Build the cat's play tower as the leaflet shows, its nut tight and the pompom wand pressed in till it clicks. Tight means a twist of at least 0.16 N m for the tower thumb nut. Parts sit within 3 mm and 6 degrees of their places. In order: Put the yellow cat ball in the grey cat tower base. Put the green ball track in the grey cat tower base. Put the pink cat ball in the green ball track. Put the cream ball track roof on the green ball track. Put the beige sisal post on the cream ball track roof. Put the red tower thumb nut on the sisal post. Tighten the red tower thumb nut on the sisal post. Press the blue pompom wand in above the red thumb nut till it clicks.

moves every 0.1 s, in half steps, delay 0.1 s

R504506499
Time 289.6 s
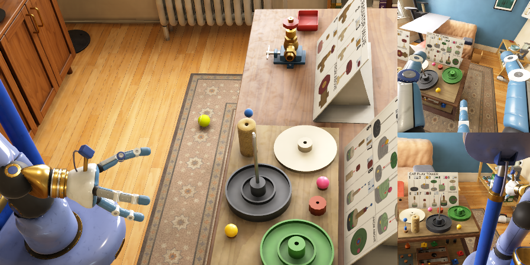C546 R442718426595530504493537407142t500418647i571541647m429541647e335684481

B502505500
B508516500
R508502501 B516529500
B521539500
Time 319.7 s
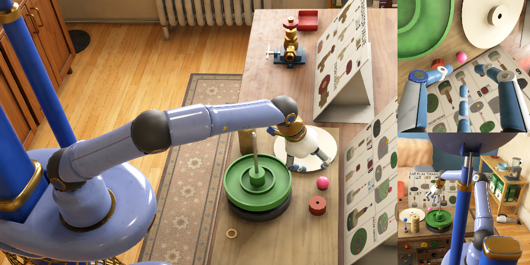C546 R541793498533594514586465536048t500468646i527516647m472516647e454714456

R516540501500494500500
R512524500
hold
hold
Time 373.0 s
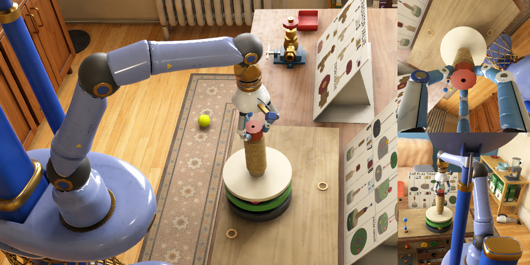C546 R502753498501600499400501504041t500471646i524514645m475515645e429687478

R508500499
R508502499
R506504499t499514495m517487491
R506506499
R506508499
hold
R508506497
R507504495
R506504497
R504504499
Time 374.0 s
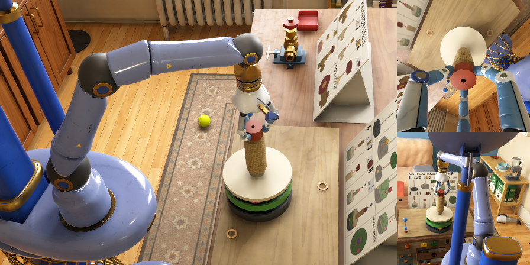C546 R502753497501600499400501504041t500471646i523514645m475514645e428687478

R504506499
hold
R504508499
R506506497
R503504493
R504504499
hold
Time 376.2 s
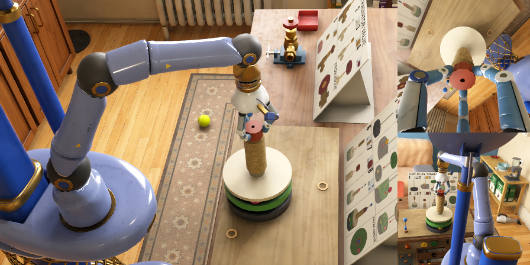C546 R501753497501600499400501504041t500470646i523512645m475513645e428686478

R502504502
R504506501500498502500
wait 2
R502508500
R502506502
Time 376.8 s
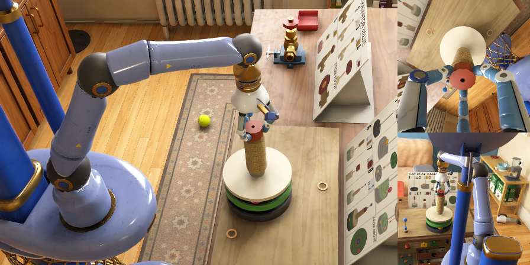C546 R501753497501600499400501504041t500470645i524512645m475513645e428686478

R500502502
R502504502
hold
R504506501
hold
R502508502
R503506504
R503504504
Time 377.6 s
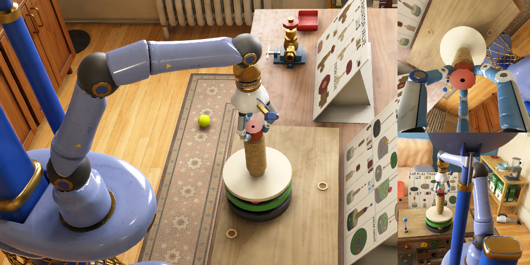C546 R501753498501600499400501504041t500470645i524512645m476513645e428686478

R505504503
Rt499516495i486492495m517489492
R504506501
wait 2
R503504506
R503504508
hold
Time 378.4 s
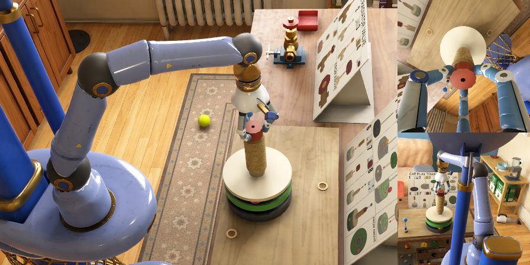C546 R501753498501600499400501504041t500470646i525512645m476514645e428687478

R505500507
R505502505
R505504503t499516494i484492494m516487492
R504504501
R505506503
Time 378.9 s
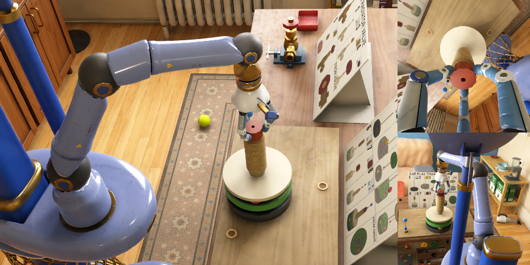C546 R501753498501600499400501504041t500471646i525513646m476514645e428687478

R505508503
R505506503
R507504505
hold
R505504503
hold
R504506501t499515494i484492493m516486491
R504508501
R507506503
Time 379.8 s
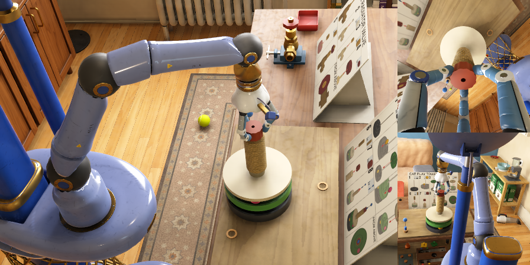C546 R501753498501600499400501503041t500471646i525513645m476514645e428687478

R511504504
hold
R511502504t499515495i484492494m515485492
R511500502
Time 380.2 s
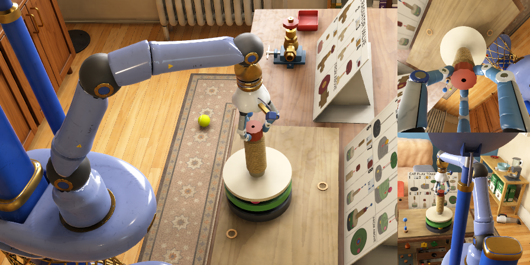C546 R502753498500600499400500503041t500471645i525514645m476515645e429687478

R506502501
R506504501
R506506501
hold
R506508501
R508506501
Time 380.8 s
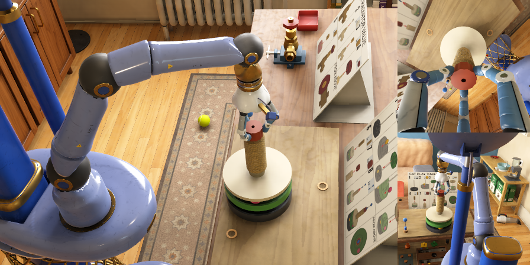C546 R502753498500600499400500503041t500472646i524514646m475515645e429687478

R510504500
R508504501
R506504501
R504506501
hold
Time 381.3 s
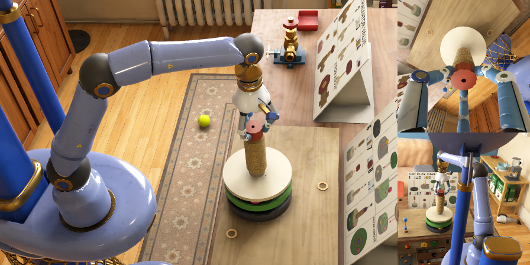C546 R502753498500600499400500503041t500472646i524515646m475515645e429687478

R506508501
R508506499
R510504496
hold
R510502496
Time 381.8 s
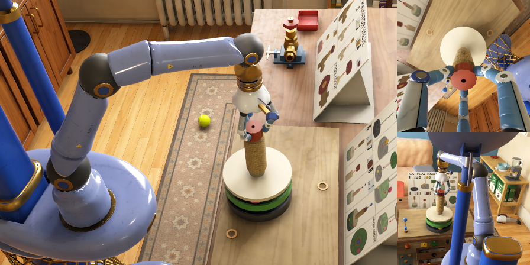C546 R502753497500600499400500503041t500472646i523515646m474515645e429687477

R508500497
R506504497t499513494i486489493m518486491
R504504499
R504506499
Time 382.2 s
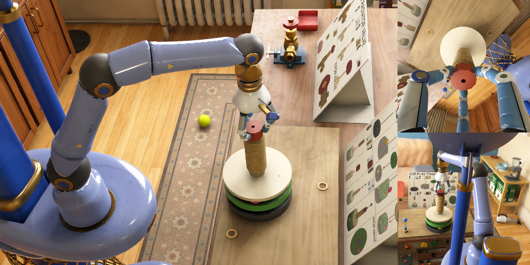C546 R502753497500600500400500503041t500472646i522515645m474514645e429687477

R506508499t499514495i487489494m520487491
R508506497
Rt499514495m519488492
R507502493
R506502497
R504504499
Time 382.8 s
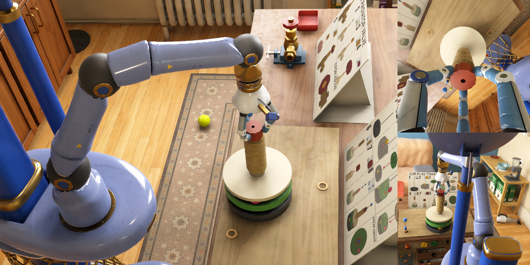C546 R502753497500600500400500503041t500471645i523514645m474514645e429687477

Rt499514495m520488491
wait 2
R506496497
R504490497
R504488497
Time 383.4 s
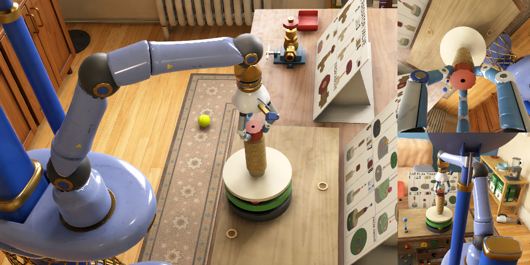C546 R502753497500600500400500504041t500471646i523514645m474514645e429687477

hold
hold
Rt499515494i487489493m520489490
R502504498
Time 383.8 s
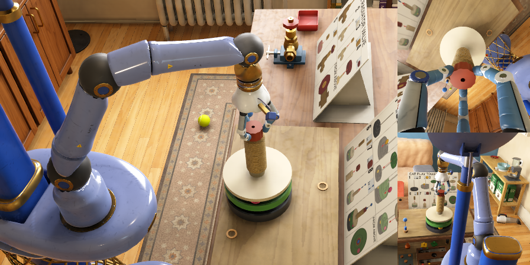C546 R502752497500600499400500504041t500471646i523513646m474514646e428687477

R504512499
hold
R506506497
Rt499516494i486492494m517488492
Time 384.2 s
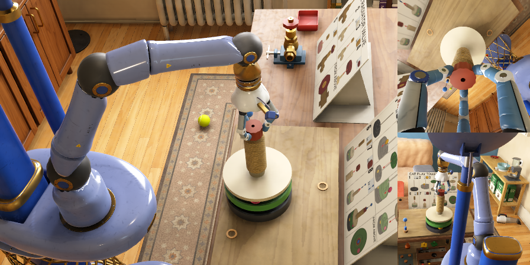C546 R501752497501600500400501503041t500470646i525512646m476514645e428686477

hold
hold
R506508497
R506510497
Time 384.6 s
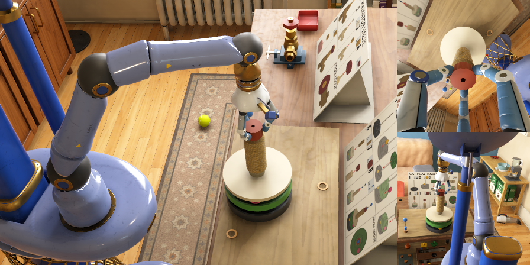C546 R501752497500600500400501503041t500470646i524512646m476514645e428687477

R506510497
R504502497
hold
hold
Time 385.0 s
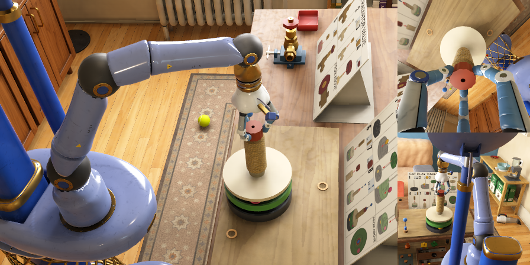C546 R501753497500600500400500503041t500471646i524513646m475514645e428687477

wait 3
R505500495
R505502495
R505506495t499515495m519487491
R505508495
R505510495
Rt499515494m518487491
R505508495
R506506497
R504508499t499515494m517488492
hold
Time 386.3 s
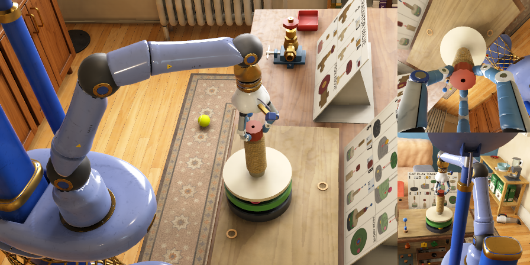C546 R501753497501600500400501503041t500471646i524513645m475514645e428687477

Rt499515494i487492494m519487490
R504506497
R506504497t499515494m518487491
R504502497
R504504497t499515494m517488492
R504506497t499515494m518487491
R502506500
R502508500
hold
R504508499t499515495
R504506499
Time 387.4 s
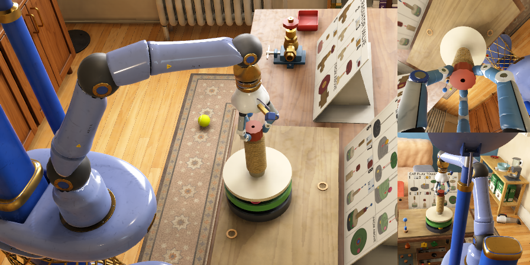C546 R501753497501600499400501503041t500470646i524513645m475514645e428686477

R504506501
R504504501
R508502499
hold
R506502499
R506500497t499515495m517487492
R506502497
R504504499
R504506499
R504508499t499515494m519486490
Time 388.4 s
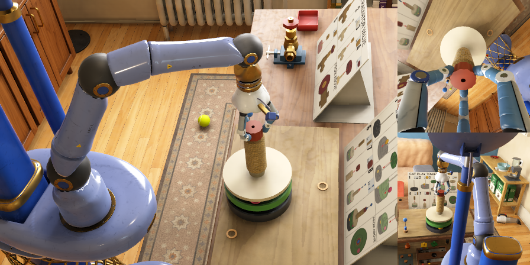C546 R502753497501600500400501503041t500471646i524513645m475514645e428687477

hold
R505506495t499515494m518486491
R503504495t499515495m517487492
hold
R501502494
R501500496t499515494i487492495m518487491
R504502499
R504504499
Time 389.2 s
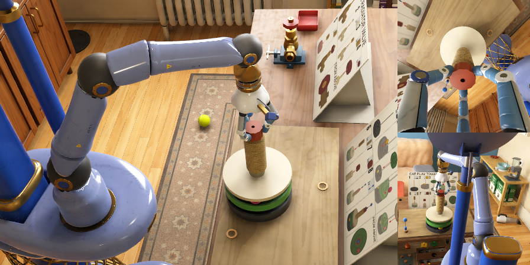C546 R501753497501600500400501503041t500471646i523513645m475514645e428686477

R504506499
hold
R504508497
R502506498
R500504500
R502504500
R504504499t499515495m519487491
R504506499
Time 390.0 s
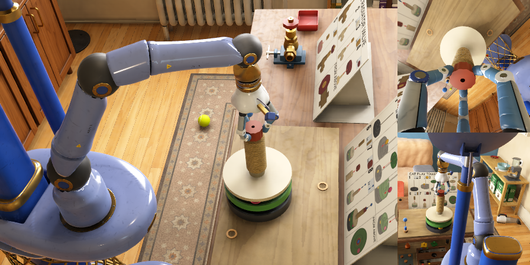C546 R501753497501600499400501503041t500470646i524513645m475513645e428686477

Rt499516494
R504508499
hold
R504504501
R503504504t499515494m518487491
R503504504
R507500503
R507502505
R505502505
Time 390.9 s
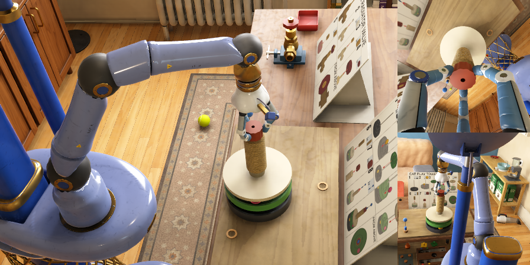C546 R501753498500600499400500504041t500470646i524513646m475514645e428687477

R507498503
R508500501
R506502501
R506504501
R506508501
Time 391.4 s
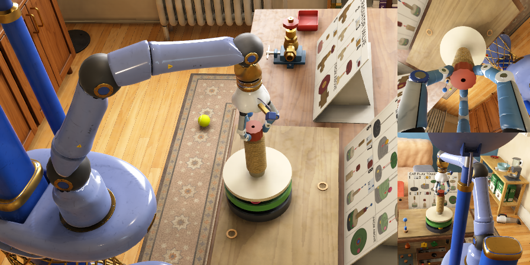C546 R501753498500600499400500504041t500471645i524513646m475514645e429687477

hold
R507508503
R511506502
R510504500
R506504499t499515495m516487492
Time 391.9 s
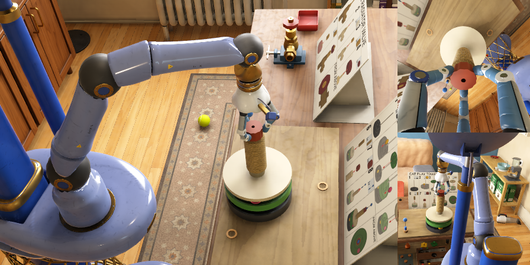C546 R502753498500600499400500504041t500471645i524514646m476515645e429687477

hold
R506506499
R506508499
hold
R508506499
R510504496
